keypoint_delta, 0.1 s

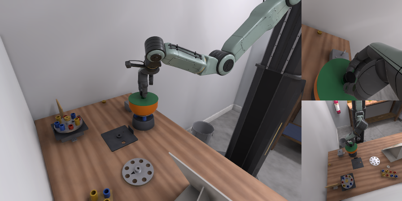R -22 349 713, 0 100 0, -17 0 99, 24, tips 19 35 148, 31 79 149, 8 77 149, -13 51 67. Base. Camera 1401, 2 48 88, 100 -3 0

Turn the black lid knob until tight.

R499499500499500514504500486t502516496i499490498m500494498r499501500 B500500500
